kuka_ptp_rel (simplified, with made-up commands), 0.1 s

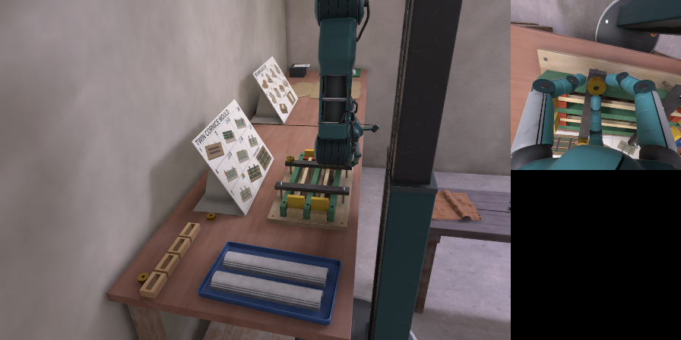R joints 90 -19 124 -13 -66 -160, 56 -249 90, 0 0 -100, 33 94 0, 37, tips 0 -27 152, 23 13 152, -23 13 152. Torso joints 829. Base. Camera 10 947 701, 28 -84 -47, -96 -27 -8

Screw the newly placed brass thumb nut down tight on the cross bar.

PTP_REL {A1 -0.05, A2 0.05, A3 -0.05, A4 -0.04, A5 -0.03, A6 0.04}
GRIP(37.6)
